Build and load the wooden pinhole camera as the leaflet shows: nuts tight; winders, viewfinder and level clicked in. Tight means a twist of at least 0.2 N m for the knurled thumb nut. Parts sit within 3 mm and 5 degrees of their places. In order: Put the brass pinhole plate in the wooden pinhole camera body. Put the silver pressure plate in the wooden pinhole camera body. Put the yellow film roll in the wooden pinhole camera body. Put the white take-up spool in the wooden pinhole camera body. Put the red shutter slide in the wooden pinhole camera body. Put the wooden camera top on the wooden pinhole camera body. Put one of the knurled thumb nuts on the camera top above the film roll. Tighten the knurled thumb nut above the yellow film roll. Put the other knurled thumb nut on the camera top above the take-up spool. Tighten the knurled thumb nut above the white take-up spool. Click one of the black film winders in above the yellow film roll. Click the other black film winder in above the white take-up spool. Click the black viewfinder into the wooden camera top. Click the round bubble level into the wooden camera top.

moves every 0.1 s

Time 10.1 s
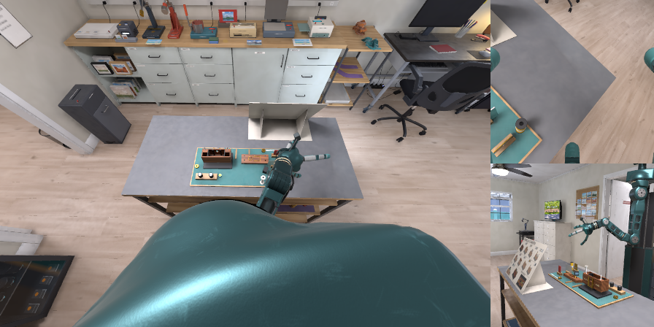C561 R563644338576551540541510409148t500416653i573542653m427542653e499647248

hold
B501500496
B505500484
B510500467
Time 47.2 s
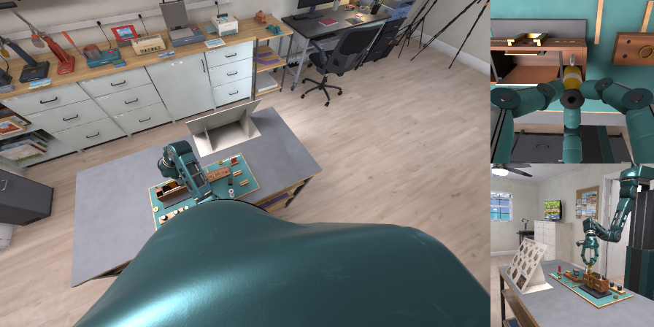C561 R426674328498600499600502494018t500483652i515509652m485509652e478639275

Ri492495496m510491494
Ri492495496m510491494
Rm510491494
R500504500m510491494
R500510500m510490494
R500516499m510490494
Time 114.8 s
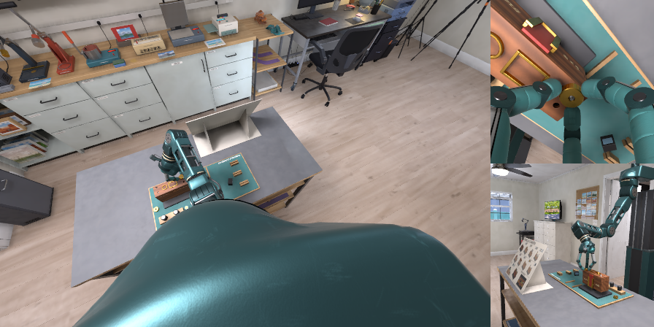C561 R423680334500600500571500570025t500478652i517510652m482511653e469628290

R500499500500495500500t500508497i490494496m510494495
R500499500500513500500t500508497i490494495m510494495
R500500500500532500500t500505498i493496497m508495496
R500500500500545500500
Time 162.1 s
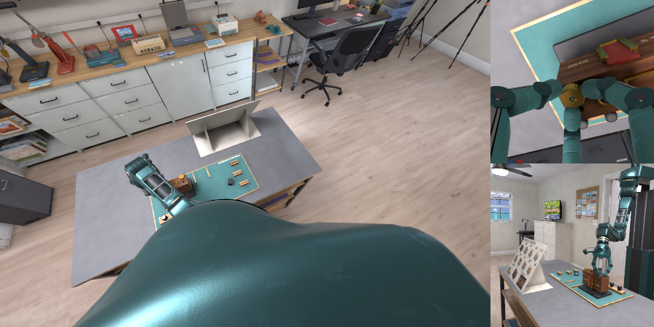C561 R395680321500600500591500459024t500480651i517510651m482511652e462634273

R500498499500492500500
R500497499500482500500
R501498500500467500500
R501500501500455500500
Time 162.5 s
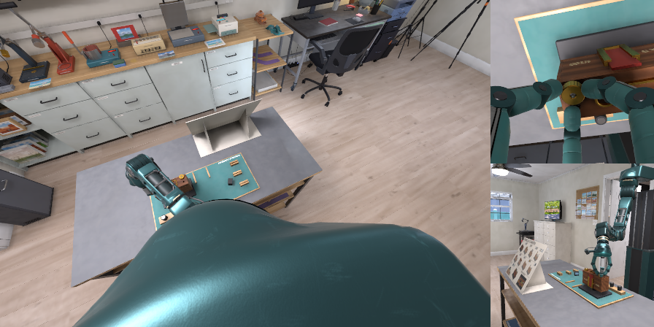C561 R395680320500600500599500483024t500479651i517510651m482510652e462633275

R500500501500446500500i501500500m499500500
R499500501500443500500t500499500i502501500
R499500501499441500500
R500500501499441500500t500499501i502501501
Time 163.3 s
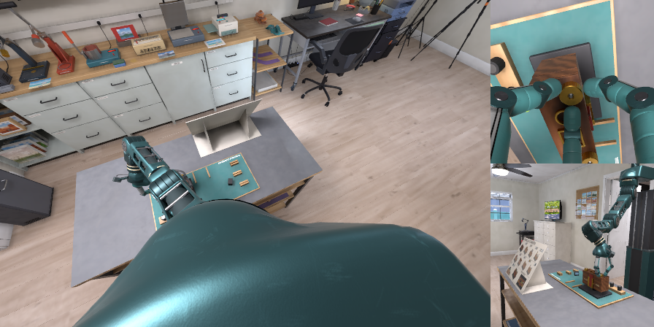C561 R395680321500600500523500597026t500479653i519511652m482511653e446611293

R500502499499495500500t500503498i496498498m504498498
R500501500500513500500t500505497i493496496m507496496
R500501501501532500500
R501500501501545500500t500505499i494497498m507496497
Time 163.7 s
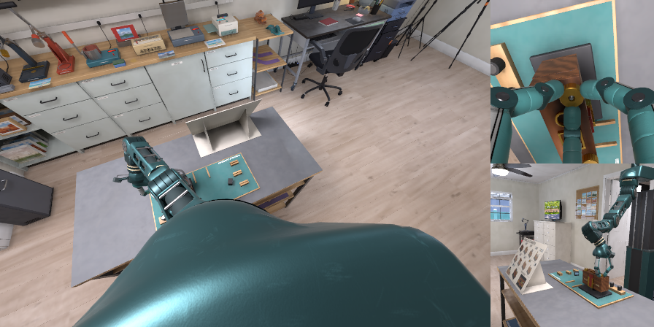C561 R395680320500600500535500594021t500481651i516509651m484509651e448613292

R501500500500554500500t500506498i494497498m507496497
R500500500500557500500t500507497i493496497m508495496
R500500500500559500500t500508497i491495496m509495496
R500500500500558501500
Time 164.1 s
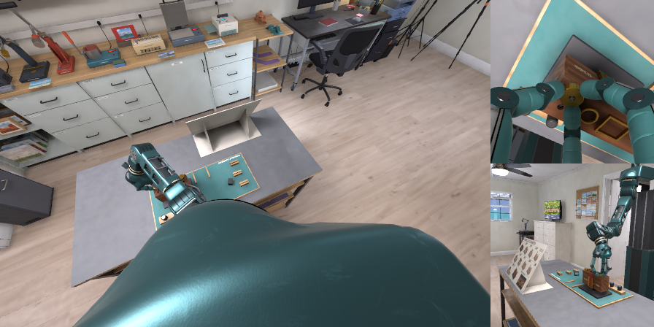C561 R395680321501600500591499541020t500482652i516509651m484509652e458628282

R500500500500557501500m510494495
R500500500501552500500t500505498i493496497m507496497
R500500499501540500500t500502499i498499499m503498499
R500500500500525500500t500499500i501500500m499500500
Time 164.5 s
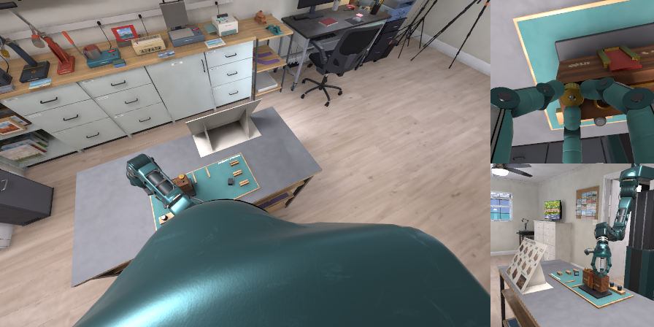C561 R395680321500600500596500471020t500482652i516509652m483510652e462634274

R500499500500506500500t500498500i501501500m499501500
R500497500500488500500t500498500i501501500m498501500
R500498500500468500500
R500499500500454500500t500499500
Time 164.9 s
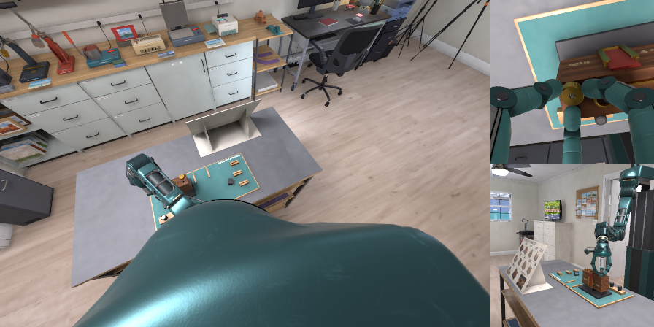C561 R395680321500600500598500483025t500480652i517510652m482511652e462633275

R500500500500446500500t500499500i501501500
R500500500500443500500t500498500i502501500
R500500501499442500500m499501500
R499500501499442500500
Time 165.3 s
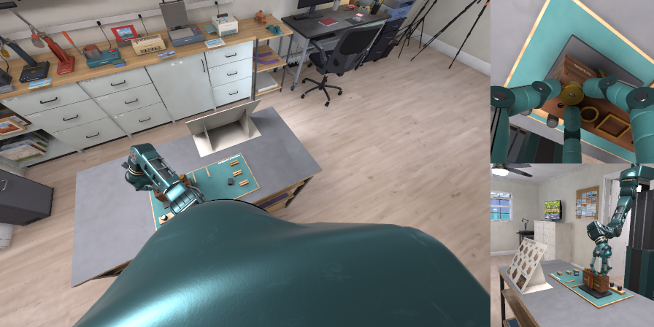C561 R395680321500600501582499558027t500478652i519511652m481511652e456625284

R499499501499443500500
R499499499499448500500t500502500i498499500m502499500
R500500499499460500500t500504500i497498500m504498500
R500502499500474500500
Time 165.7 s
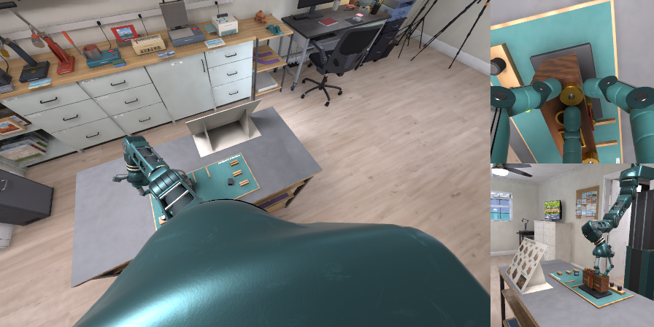C561 R395680321500600500523500597025t500479652i518510652m482510652e446610293

R500502500500494500500t500502499i498499499m502499499
R500501500500513500500t500504498i494497497m506497497
R501501501500532500500t500506497i492495496m509495495
R501501501500545500500i493496497m508495496
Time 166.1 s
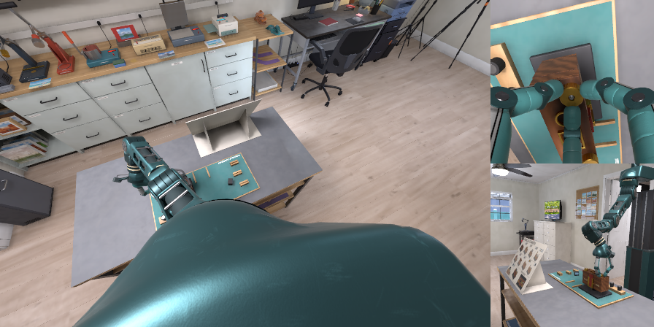C561 R395680321500600500535500594020t500481652i515509651m484509651e448613292

R500500500500554500500t500505498i495497498m506496497
R500500500500558500500t500506498i495497498m507496497
R500500500501559500500t500507497i493496497m508495496
R500501499501559500500m509495496
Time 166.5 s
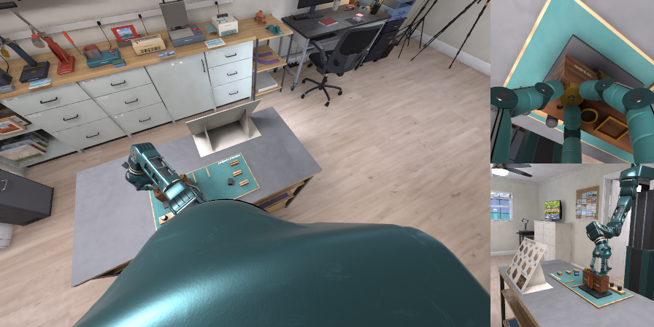C561 R395680321501600500591499541020t500481652i515508651m484509651e458627283

R500501499501557501500
R500500499500552501500t500505498i495497498m507496497
R499500500500540501500t500502499i498499499m502499499
R499500500500526500500t500499500i501500500m499500500
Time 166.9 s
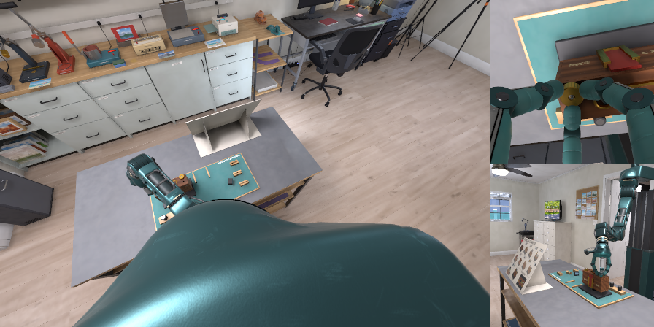C561 R395680321500600500596500471020t500481651i515509651m484509652e462634274

R499499500500506500500t500498500m499501500
R499498500500487500500i501500500
R500498500500468499500
R500499500500455499500
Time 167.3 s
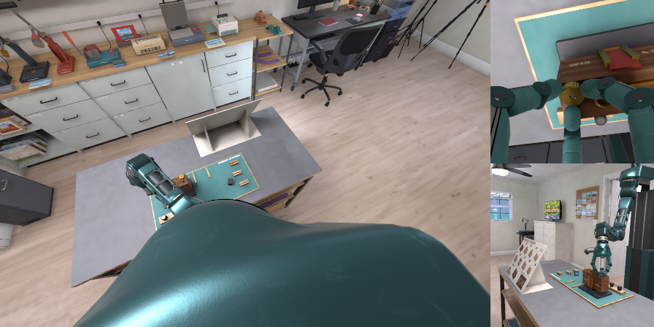C561 R395680321500600500599500483024t500479651i517510652m483510652e461633275

R500500500500446500500
R500500501500443501500
R500500501499441501500i501500500
R500500500499442500500m499500500
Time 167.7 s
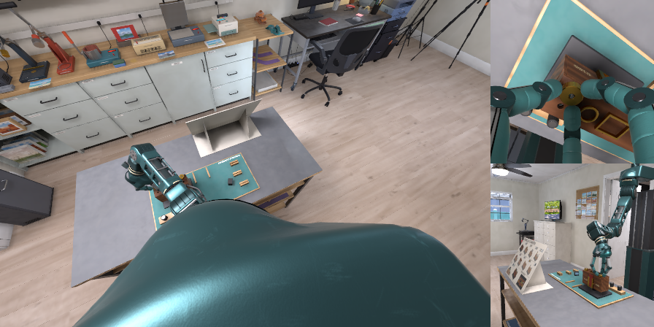C561 R395680321500600501582500558024t500479651i517510652m483510652e456625284

R500499500500443500500t500499500i501501500
R500499500500448500500t500501501i499500501m501500501
R499500500499460500500t500500501i499500500m501500500
R499502499499474500500t500503499i495497498m505497498
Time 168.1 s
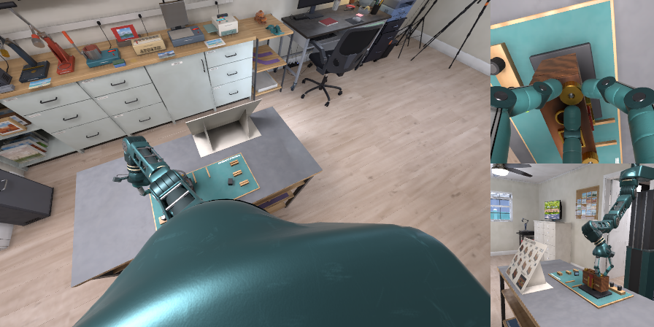C561 R395680321500600500523500597024t500479652i517510652m482510652e446611293

R500502499500494500500t500503500i498499500m502499500
R500501500500513500500t500503499i497498499m503498499
R501501500500532500500t500505498i494496497m508496497
R501501500500546500500t500506497i492495496m510494495
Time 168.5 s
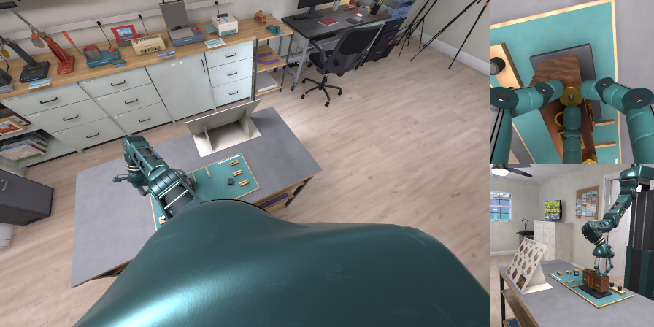C561 R395680321500600500534500594021t500481652i515509651m483510652e448613292

R500501500500555500500t500507497i492495496m510494495
R500501500500559500500i491495496
R500501500500560500500
R500501499500559501500i492496496
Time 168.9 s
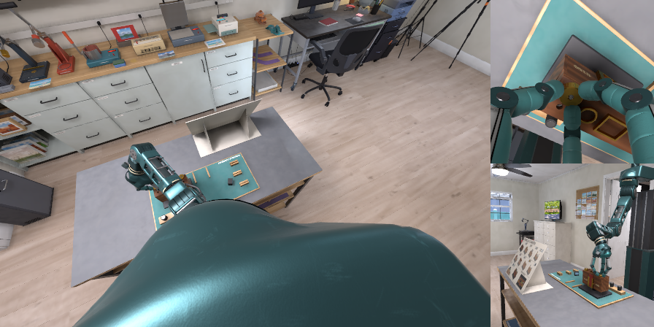C561 R395680321501600500591499542019t500481652i514508651m484509652e458627283

R500501499500557501500
R499501499501553501500t500505498i494497497m507496497
R499501499501541501500t500502499i498499499m502499499
R499500500501528501500t500499500i501500500m499500500
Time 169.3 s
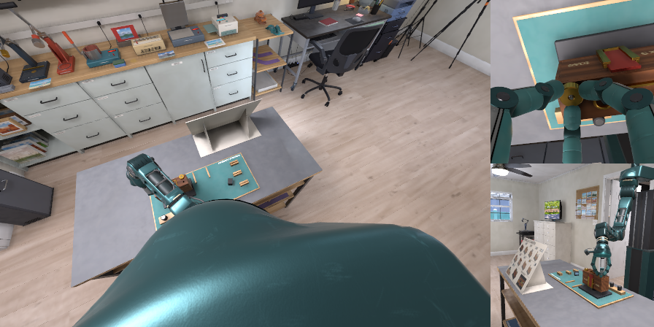C561 R395680321500600500596500472020t500481652i515508651m484509652e462634274

R499501500500515500500t500498500m499501500
R499501500500506500500t500498500i501501500m499501500
hold
hold
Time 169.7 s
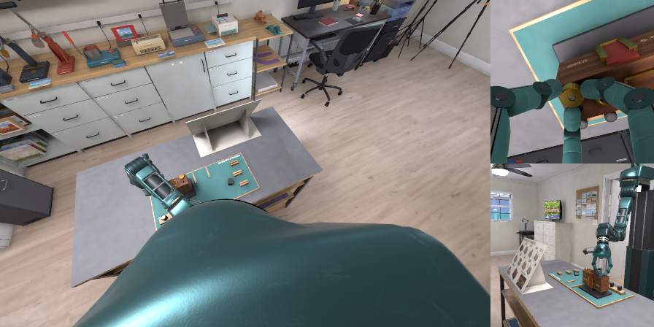C561 R395680321500600500591500459024t500479652i517510652m482511652e462634273

R500498500500492500500
R500497500500482500500
R500497500500467500500
R500499501500455500500
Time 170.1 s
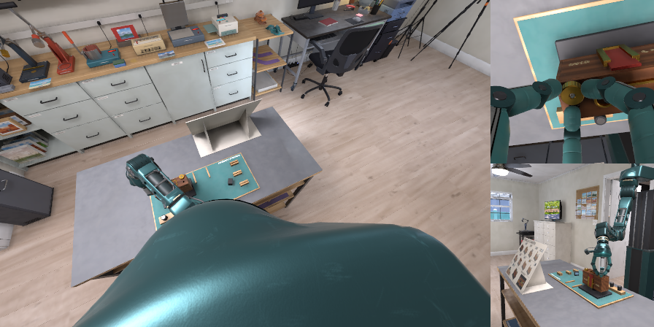C561 R395680321500600500599500483025t500479652i517510652m482510652e462633275

R500500501500446500500i501501500
R500500501500443500500
R499499501499442500500t500499500i502501500m499500500
R499499501499442500500
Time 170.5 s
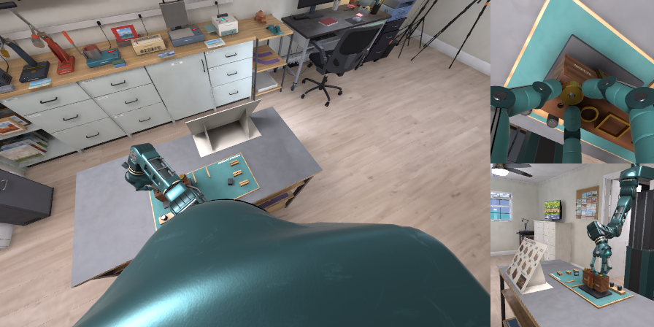C561 R395680320501600501582499558025t500479652i518510652m482511652e456625284

R499499500499443501500t500499501i502501501
R500500500499448501500t500501501i499499501m501499501
R500501500500460500500t500504501i497498501m503498501
R500502499500474500500t500502499i498499499m502499499
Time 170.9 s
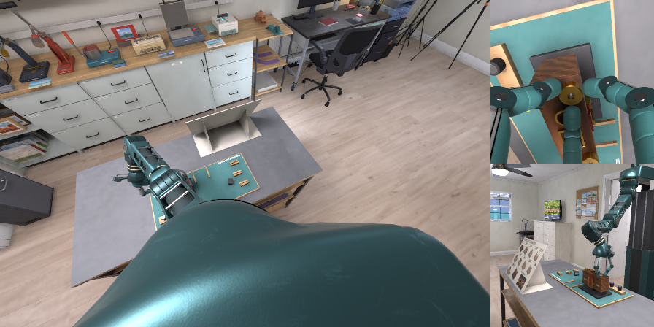C561 R395680321500600500523500597025t500479653i518510653m482510653e446611293

R500502499500494500500t500506498i493496497m507496497
R500501500500513500500t500507496i491495495m509495495
R500501501500532499500t500505498i493496497m508496497
R500500501500546500500
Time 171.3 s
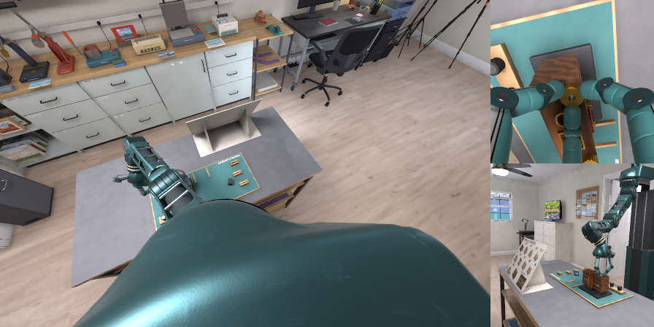C561 R395680321500600500535500594020t500482651i515509651m483510652e448613292

R501500500500554500500t500505498m508495496
R501500500500557500500t500506497i493496496m510494495
R500500500500558500500t500507497i491495496
R500500500501559500500
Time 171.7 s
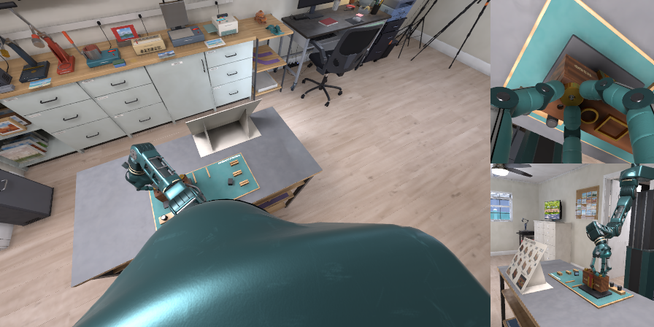C561 R395680321501600499591499541020t500482651i515509651m484509652e458627282

R500500500501557501500m510494495
R500500499501552501500t500505498i494496497m508495496
R500500500500540501500t500502499i498499499m503498499
R499500500500526500500t500499500i501500500m499500500
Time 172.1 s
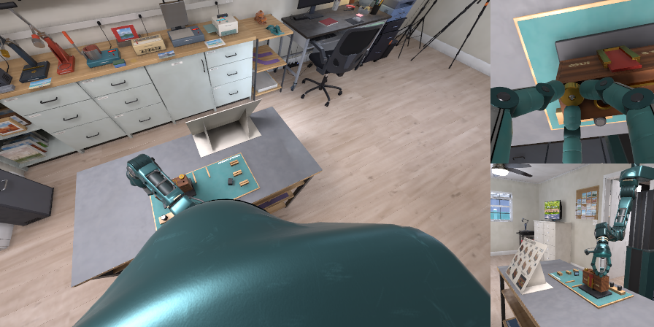C561 R395680321500600500596500471020t500482651i515509652m484509652e462634274

R499499500500506500500t500498500m499501500
R500497500500487500500t500498500i501501500m499501500
R501498500500468499500
R500499500500454499500
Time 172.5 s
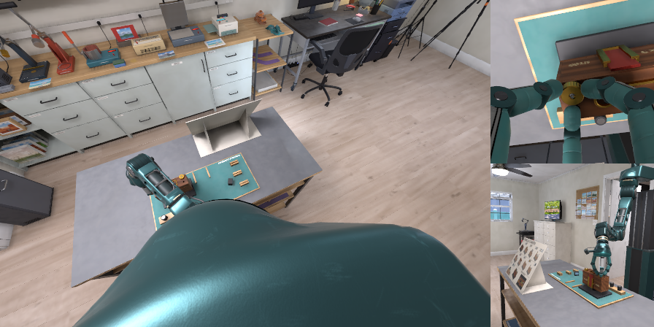C561 R395680321500600500599500483024t500480651i517510652m482510652e462633275

R500500500500446500500t500499500i502501500m499501500
R500500501499443501500t500498501
R500500500499442501500
R499499500499442500500i501501501
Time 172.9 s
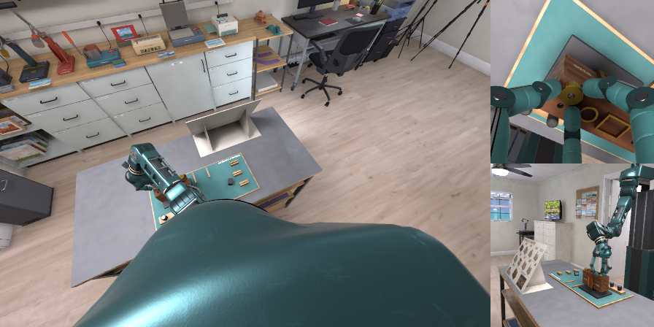C561 R395680321500600500581500558027t500478652i518511652m481511652e456625284

R499499500500444500500t500499500
R499500500500448500500t500503500i499499500m502499500
R500501500499459500500t500502499i498499499m502499499
R500502500499474500500t500505498i494496497m506497497
